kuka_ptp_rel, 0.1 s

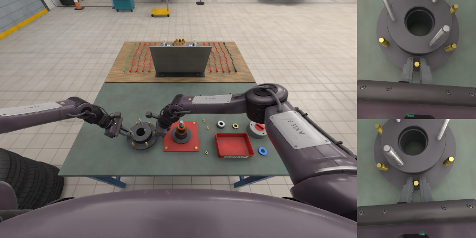R joints 78 7 -112 75 -37 5 -112, 473 136 45, 0 50 -87, 100 1 0, 11. L joints 90 60 -128 87 -37 28 -148, 472 284 44, 0 -50 -87, -100 0 0, 11. Torso joints 786. Base. Head 0 55. Camera 129 3 686, 57 0 -82, 0 -100 0

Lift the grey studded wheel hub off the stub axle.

R: PTP_REL {A1 0.09, A2 -0.07, A3 0.06, A4 0.11, A5 -0.22, A6 -0.27, A7 0.34}
R: GRIP(30.2)
L: PTP_REL {A1 0.00, A2 -0.06, A3 -0.02, A4 -0.13, A5 -0.01, A6 0.12, A7 -0.01}
L: GRIP(30.2)
